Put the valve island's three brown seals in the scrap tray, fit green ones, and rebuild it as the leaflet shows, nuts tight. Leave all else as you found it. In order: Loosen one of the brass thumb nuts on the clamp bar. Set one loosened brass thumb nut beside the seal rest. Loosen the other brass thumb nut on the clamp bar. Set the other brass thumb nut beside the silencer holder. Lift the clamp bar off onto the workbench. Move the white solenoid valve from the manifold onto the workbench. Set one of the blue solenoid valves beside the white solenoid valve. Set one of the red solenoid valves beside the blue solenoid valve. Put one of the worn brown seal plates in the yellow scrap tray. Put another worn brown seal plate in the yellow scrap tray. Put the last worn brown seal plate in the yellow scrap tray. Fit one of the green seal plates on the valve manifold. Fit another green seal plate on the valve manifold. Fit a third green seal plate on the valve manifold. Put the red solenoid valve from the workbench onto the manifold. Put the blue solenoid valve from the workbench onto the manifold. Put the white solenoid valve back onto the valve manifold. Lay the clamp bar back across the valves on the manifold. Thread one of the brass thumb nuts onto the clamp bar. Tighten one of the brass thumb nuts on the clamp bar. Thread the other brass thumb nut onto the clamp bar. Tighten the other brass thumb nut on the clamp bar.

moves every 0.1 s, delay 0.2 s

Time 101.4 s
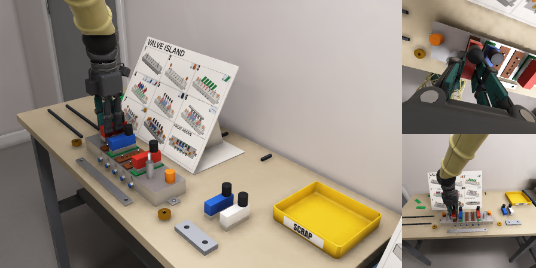C525 R441604498501600500564500423021e432466408

R527474478e504498463
R537489470e510505462
R541498466e512509465
R542502465e512511466
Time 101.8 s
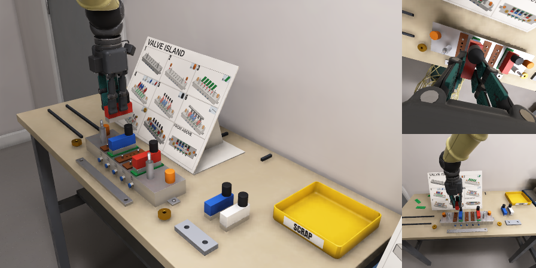C525 R451592489500600500564500423021e433465392

R541502465e510511467
R542502464e509512468
R543502464e509512469
R542503465e509513471
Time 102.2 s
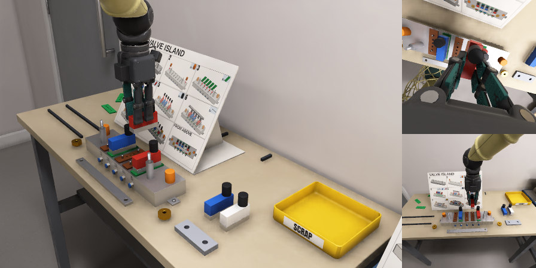C525 R469593473500600500564500423021e438470377

R542506466e509515473
R539516468e511517479
R536526470e513519484
R533533472e515521489
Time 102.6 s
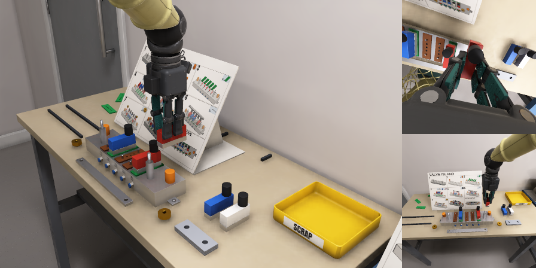C525 R487596458500600500564500423021e442477364

R529536476e515522493
R523540481e515522498
R515539487e514520502
R508533493
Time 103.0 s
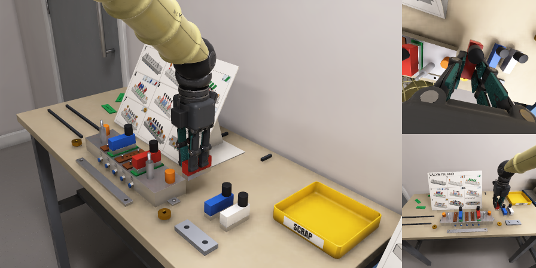C525 R499612447500600500564500423021e449487361

R502526499
R499518501
R499511501
hold
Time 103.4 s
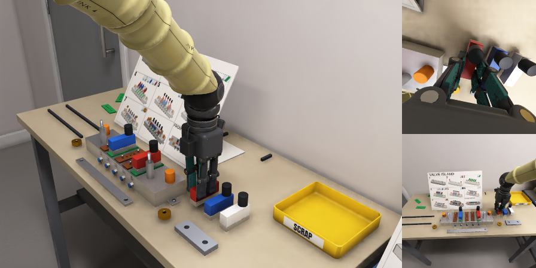C525 R502625445500600500564500423021e453492364

R499502500
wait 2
R499501500
R499501500500500500515
hold
